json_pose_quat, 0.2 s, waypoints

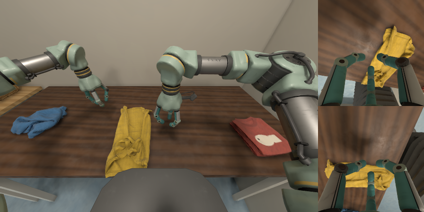R 420 -37 949, 0 1 -100, -93 36 0, 28, tips 0 -22 147, 19 11 147, -20 11 147. L 554 304 946, 1 -13 -99, 84 -54 8, 32, tips 0 25 147, 21 -12 147, -21 -12 147. Base. Head 0 40. Camera 111 1 1293, 76 0 -65, 0 -100 0
{"right": {"position": [0.420, -0.037, 0.949], "rotation": [0.002, -0.564, 0.826, 0.004], "gripper": 0.028, "thumb": [0.000, -0.022, 0.147], "index": [0.019, 0.011, 0.147], "middle": [-0.020, 0.011, 0.147]}, "left": {"position": [0.554, 0.304, 0.946], "rotation": [0.061, 0.878, 0.474, -0.027], "gripper": 0.032, "thumb": [0.000, 0.025, 0.147], "index": [0.021, -0.012, 0.147], "middle": [-0.021, -0.012, 0.147]}, "base": [0.000, 0.000, 0.000], "head": [0.000, 0.699]}

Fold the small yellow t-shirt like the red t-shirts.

{"right": {"position": [0.426, -0.054, 0.950], "rotation": [-0.002, -0.572, 0.820, 0.002], "middle": [-0.019, 0.012, 0.147]}, "left": {"position": [0.548, 0.315, 0.949], "rotation": [0.041, 0.867, 0.496, -0.023], "index": [0.021, -0.013, 0.147], "middle": [-0.022, -0.012, 0.146]}}
